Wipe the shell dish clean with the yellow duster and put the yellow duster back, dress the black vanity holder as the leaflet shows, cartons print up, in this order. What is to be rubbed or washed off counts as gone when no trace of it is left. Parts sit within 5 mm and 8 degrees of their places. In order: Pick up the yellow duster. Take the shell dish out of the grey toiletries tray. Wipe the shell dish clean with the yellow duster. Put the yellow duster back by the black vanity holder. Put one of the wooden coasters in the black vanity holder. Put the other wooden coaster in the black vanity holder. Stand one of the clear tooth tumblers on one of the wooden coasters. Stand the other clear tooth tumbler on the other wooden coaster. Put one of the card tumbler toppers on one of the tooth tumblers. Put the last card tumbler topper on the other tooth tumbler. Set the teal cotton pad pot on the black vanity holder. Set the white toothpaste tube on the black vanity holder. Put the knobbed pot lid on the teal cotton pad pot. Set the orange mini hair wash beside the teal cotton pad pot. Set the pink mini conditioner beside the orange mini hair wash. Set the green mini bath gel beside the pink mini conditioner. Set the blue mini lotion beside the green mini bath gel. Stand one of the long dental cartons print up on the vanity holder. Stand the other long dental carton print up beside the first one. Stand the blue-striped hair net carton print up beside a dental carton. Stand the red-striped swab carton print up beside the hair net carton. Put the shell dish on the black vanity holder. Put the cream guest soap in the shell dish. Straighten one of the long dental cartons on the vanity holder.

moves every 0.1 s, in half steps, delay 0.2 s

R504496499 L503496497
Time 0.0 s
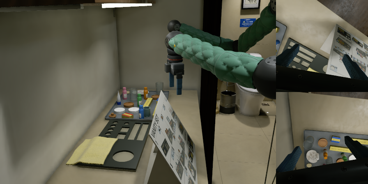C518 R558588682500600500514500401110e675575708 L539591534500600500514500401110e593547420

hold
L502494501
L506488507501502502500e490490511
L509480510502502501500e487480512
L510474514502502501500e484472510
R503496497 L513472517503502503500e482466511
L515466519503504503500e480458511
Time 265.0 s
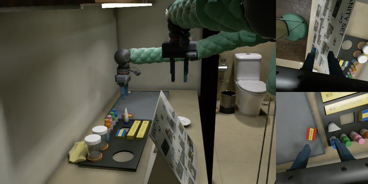C518 R478616591500600500474500403061e587568655 L533562467501600500402501521030e554498343

R508522533500536500500
R506536532500532500500
R504550528500528500503
R505558519501520502500
R504566511501512502500
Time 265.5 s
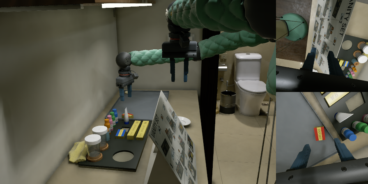C518 R479625601501600500442500418061e593570657 L533562467500600500402501521030e554498343

R503566503
R503558497
R501544497
R502526499
R504508499
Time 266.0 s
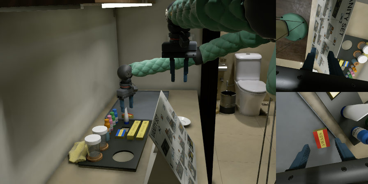C518 R480642603500600500438500422064e595575656 L532562467501600500402501521030e554498343

hold
R501496497
R501496497
R501500497500500500497
R502510499500502500500
R501518497e484510487
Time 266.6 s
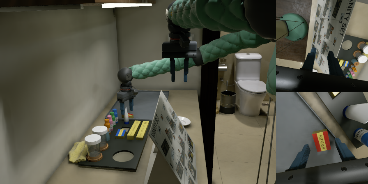C518 R480644603500600500438500422064e595577655 L533562467500600500402501521030e554498343

R501518497500500500497
R502512499
R504504499500500500497
hold
R501494497501500502497
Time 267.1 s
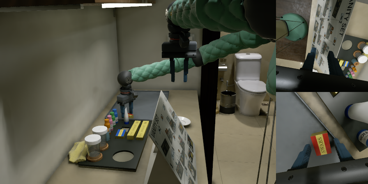C518 R480649603500600500438500422055e595578655 L532562467501600500402501521030e554498343

hold
R502496499502500499497
hold
R503496497500500500497
hold
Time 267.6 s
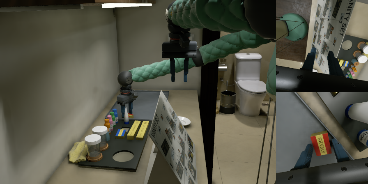C518 R480649603500600500438500422049e595578655 L533562467500600500402501521030e554498343

R502496499500500500497
R502496499
R501496497500500500497
hold
R502496499500500500497
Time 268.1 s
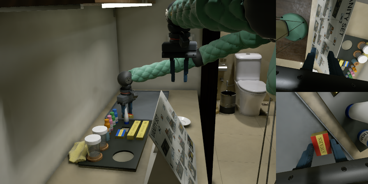C518 R480649603500600500438500422043e595578655 L533562467501600500402501521030e554498343

hold
R504494499501500502497
R503484497
R501470497500500500497
R502446499
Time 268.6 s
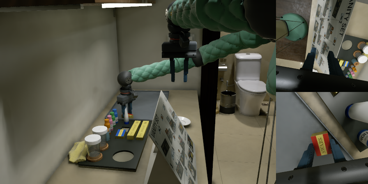C518 R480649603500600500438500422039e595577655 L532562467501600500402501521030e554498343

R504424499
R504412499
R503412497
R501414491500492500500
R501426485500480500500
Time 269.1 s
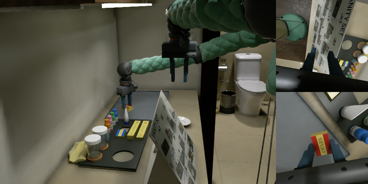C518 R480634603500600500438500422039e595573657 L532562467501600500402501521030e554498343

R500446478500472500500e473486491
R501468474500466500500
R500482472500462500500
R501490470500462500500
R500492470500464500500
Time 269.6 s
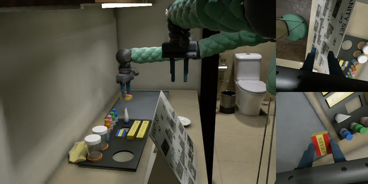C518 R479617599500600500454500411039e592567658 L532562467501600500402501521030e554498343

R500496472500464500500
R502498471500464500500
R502496471500464500500
R502496471500462500500
R500496472500462500500
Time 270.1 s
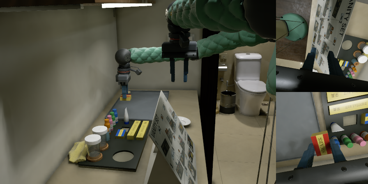C518 R479617591500600500488500401039e589568656 L532562467501600500402501521030e554498343

R500496472500464500500
R500496470500464500500
R501496470500464500500
R502496471500464500500
R500496472500464500500
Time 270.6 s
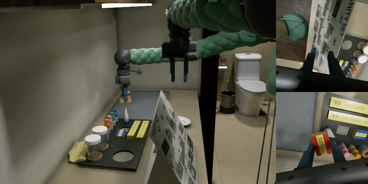C518 R478617583500600500527500404039e584568653 L532562467501600500402501521030e554498343

R500496472500462500500
R500496472500462500500e474500482
R501496470501464502500
R501496470501464502500
R502496471500462500500
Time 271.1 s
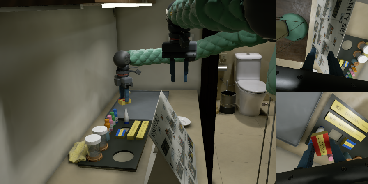C518 R478617576500600500557500418039e581568651 L532562467501600500402501521030e554498343

R501496474500464500500
R500498472500464500500
R500498472500464500500
R500500472500464500500
R500506472500464500500
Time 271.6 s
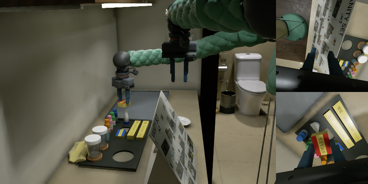C518 R478617569500600500582500442039e577568648 L532562467501600500402501521030e554498343

R500512472500464500500
R501524474500468500500
R502536478500474500500
R501544487501484502500
R502548495
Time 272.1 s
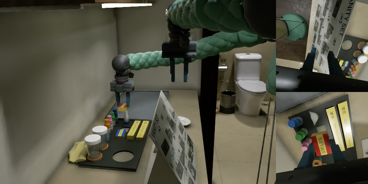C518 R477622561500600500597500475039e574571644 L532562467500600500402501521030e554498343

R504552499e494518485
R502548499
R502538499
R503532497
R503518497
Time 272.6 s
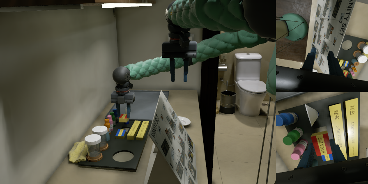C518 R477635561500600500598500480039e574574643 L532562467500600500402501521030e553497343

hold
R502498499
R502496499500500500500
hold
R501500497
R501506497
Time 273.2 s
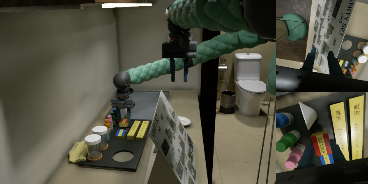C518 R478640561500600500598500479039e575576642 L533562467501600500402501521030e553497343

R501506497502500499500
R502506499
R502506499
R504506499
R503508497
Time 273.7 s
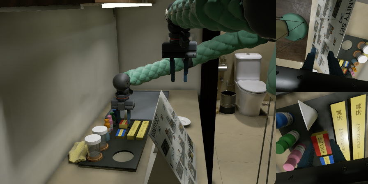C518 R477642561500600501598500479039e575577641 L532562467501600500402501521030e553497343

R501508497
R501506497
R502506499
R502504499
R504502499
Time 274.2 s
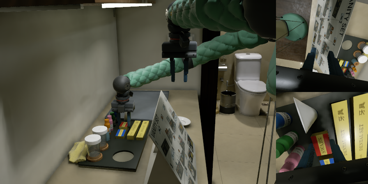C518 R477645560500600501598500479039e575578641 L533562467500600500402501521030e553497343

R504502499
hold
R502502499
R501504497
R501504497
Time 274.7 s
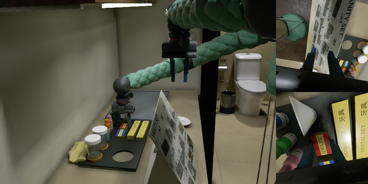C518 R477646560500600501598500479039e575579640 L533562467501600500402501521030e553497343

R502504499
R504502499
R504500499
hold
R503502497502500499500
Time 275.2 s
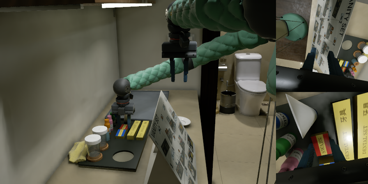C518 R477648561500600501598500479039e575579640 L532562467501600500402501521030e553497343

hold
R502496499500500500500
hold
hold
hold
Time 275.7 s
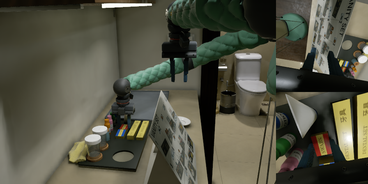C518 R477648561500600501598500479039e575579640 L532562467501600500402501521030e553498343

R503496497
hold
R503496497500500500504
R502496499
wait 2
R503494497
R503484497
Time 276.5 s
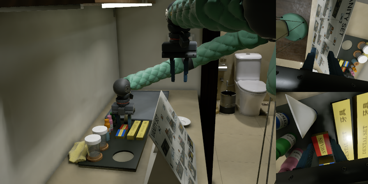C518 R477648561500600501598500479043e575579640 L532562467501600500402501521030e553497343

R506470500500498500505
R526452505500494500500
R548446510500488500509
R573462513500482500500
R592482519500478500510
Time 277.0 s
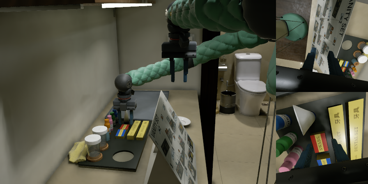C518 R481641561500600501598500483056e576577643 L532562467501600500402501521030e553497343

R599492520500476500500
R599494520500474500510
R601496520499474498500
R599494518499476498509
R599494520499476498500
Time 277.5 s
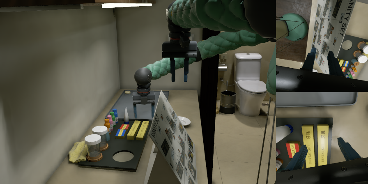C518 R506637567499600501600501505077e592570656 L533561467500600500402501521030e554498343

R599494520500474500510e555460537
R598494521500474500500
R600494522499476498510
R599494520499476498500
R594502518499476498504
